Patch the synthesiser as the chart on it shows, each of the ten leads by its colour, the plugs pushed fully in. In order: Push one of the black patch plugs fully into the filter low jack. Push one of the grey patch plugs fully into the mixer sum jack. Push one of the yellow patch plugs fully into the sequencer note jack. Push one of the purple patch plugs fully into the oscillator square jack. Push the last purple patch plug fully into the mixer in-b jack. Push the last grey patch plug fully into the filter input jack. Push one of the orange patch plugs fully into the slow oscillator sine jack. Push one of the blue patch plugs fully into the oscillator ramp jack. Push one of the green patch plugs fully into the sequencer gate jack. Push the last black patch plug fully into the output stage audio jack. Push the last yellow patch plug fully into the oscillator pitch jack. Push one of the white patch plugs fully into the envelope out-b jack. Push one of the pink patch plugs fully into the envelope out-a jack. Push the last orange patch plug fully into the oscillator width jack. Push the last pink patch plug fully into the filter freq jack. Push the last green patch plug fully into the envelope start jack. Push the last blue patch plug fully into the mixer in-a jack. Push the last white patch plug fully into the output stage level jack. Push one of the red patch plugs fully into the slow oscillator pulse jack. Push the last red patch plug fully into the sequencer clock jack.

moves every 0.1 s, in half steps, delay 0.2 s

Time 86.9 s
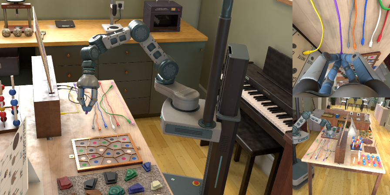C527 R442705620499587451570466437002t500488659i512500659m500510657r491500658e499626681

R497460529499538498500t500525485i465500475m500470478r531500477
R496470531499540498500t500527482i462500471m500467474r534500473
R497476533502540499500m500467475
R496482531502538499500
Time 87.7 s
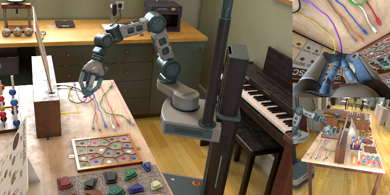C527 R440692634473587460523465409001t500488659i511500659m500509657r492500657e519616688

R487500534500538500500t500518490i474500484m500479487r522500486
R481506536500538500500t500516491i477500486m500482489r518500488
R473516537500538500500t500515492i479500488m500484491r517500490
R455536535500536500500t500516491i477500486m500482489r519500488
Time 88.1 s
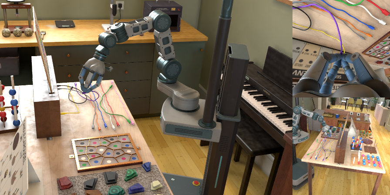C527 R437691642462587469496465406002t500488659i511500659m500509657r491500658e524614689

R437556531502532499500t500515492i479500488m500484490r517500490
R422566521502522499500t500516491i477500486m500482489r519500488e428534476
R418568507501514502500t500518490i474500484m500479487r522500486
R427552498t500521488i471500481m500475484r526500483
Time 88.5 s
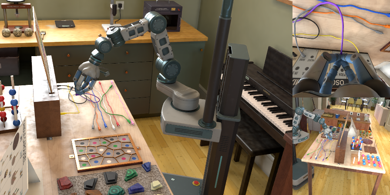C527 R426700649457588480472466410002t500488659i511500659m500510657r491500658e519615687

R443532488t500523486i468500478m500472481r529500480
R464514487t500525484i465500474m500470478r531500477
R478504493t500527482i462500471m500467475r534500474
R490500497500500500500t500522487i468500479m500474482r527500481
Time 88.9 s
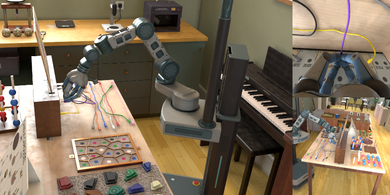C527 R412710648455588482469466411002t500488659i511500659m500509657r492500657e505623682

Rt500516491i477500486m500482489r519500488
Rt500515492i479500488m500484491r517500490
Rr517500490
R500500500
